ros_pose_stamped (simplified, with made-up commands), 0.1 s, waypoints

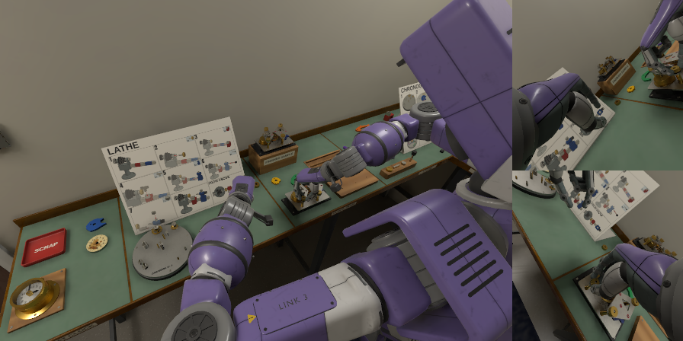R 442 72 76, -1 0 -100, 87 49 -1, 8, tips 14 35 124, 24 59 126, 6 58 125, -10 42 56. L 495 263 122, 41 -18 -89, -76 47 -44, 11, tips 15 -28 124, 16 -66 125, 7 -44 74, -10 -40 66. Base. Camera 1 477 713, 67 -33 -67, -44 -90 0
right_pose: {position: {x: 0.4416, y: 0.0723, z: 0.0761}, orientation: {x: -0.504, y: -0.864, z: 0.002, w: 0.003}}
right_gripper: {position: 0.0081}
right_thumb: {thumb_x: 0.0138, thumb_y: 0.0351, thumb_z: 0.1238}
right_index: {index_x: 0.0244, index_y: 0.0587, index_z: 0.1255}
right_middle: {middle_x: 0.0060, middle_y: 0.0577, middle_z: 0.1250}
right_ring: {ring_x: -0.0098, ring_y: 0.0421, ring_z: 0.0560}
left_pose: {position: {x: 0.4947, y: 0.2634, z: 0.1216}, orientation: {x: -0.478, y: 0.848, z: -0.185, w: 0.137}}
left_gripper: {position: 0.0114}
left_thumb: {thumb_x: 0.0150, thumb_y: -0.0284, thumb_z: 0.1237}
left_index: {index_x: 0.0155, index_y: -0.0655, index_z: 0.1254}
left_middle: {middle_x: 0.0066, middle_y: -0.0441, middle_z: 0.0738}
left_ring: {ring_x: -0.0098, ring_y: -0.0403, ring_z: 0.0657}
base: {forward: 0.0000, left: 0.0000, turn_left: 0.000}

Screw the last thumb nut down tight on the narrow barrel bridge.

right_pose: {position: {x: 0.4417, y: 0.0737, z: 0.0756}, orientation: {x: -0.749, y: -0.662, z: 0.001, w: -0.002}}
right_gripper: {position: 0.0000}
right_thumb: {thumb_x: 0.0185, thumb_y: 0.0509, thumb_z: 0.1188}
right_index: {index_x: 0.0223, index_y: 0.0489, index_z: 0.1223}
right_middle: {middle_x: 0.0058, middle_y: 0.0507, middle_z: 0.1215}
right_ring: {ring_x: -0.0099, ring_y: 0.0431, ring_z: 0.0560}
left_pose: {position: {x: 0.4953, y: 0.2635, z: 0.1208}, orientation: {x: -0.479, y: 0.848, z: -0.184, w: 0.135}}
left_gripper: {position: 0.0124}
left_thumb: {thumb_x: 0.0150, thumb_y: -0.0285, thumb_z: 0.1237}
left_index: {index_x: 0.0155, index_y: -0.0657, index_z: 0.1254}
left_middle: {middle_x: 0.0066, middle_y: -0.0440, middle_z: 0.0739}
left_ring: {ring_x: -0.0098, ring_y: -0.0403, ring_z: 0.0658}
base: {forward: 0.0004, left: 0.0001, turn_left: 0.000}
